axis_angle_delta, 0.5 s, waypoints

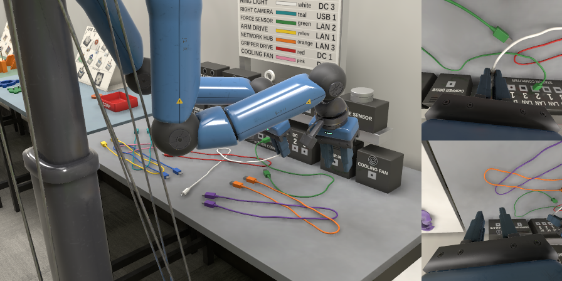R 395 -327 176, 33 7 -94, -22 97 -1, 34. L 541 -24 68, 39 0 -92, 11 99 4, 11. Base. Camera -459 -929 654, 58 72 -38, 77 -64 -5

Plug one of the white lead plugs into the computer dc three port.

right position: 0.1 0.0 0.0; gripper: 3.5
left position: 4.8 -0.8 -1.5; rotation: -0.40 -0.25 0.88 7.1; gripper: 0.0
base: 0.0 0.0 0.0
